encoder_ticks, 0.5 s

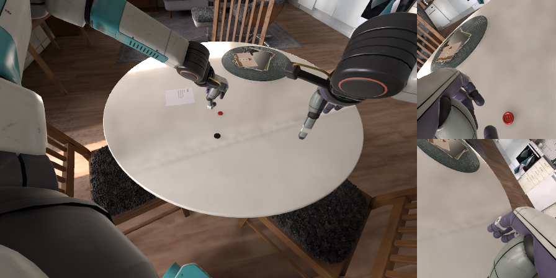R joints 104 27 -96 116 -123 85 -88, 519 6 166, 0 0 -100, 100 0 0, 93, tips 15 -10 122, 21 103 119, 4 105 123, -13 105 119, -28 101 98. L joints -55 123 34 111 49 -37 78, 557 295 55, -1 0 -100, -100 0 1, 15, tips 17 -24 104, 17 -72 104, 6 -36 86, -9 -31 78, -18 -32 70. Torso joints 300. Camera 134 43 459, 51 35 -78, 57 -82 0
3228,2352,951,3367,643,3013,1051,93,15,-10,122,21,103,119,4,105,123,-13,105,119,-28,101,98,1424,3448,2435,3310,2603,1630,2933,15,17,-24,104,17,-72,104,6,-36,86,-9,-31,78,-18,-32,70,300

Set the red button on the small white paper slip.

3227,2351,951,3366,643,3012,1051,93,15,-10,122,21,103,119,4,105,123,-13,105,119,-28,101,98,1369,3515,2402,3263,2500,1680,3069,16,17,-24,105,17,-72,106,6,-37,87,-9,-32,78,-18,-33,71,301
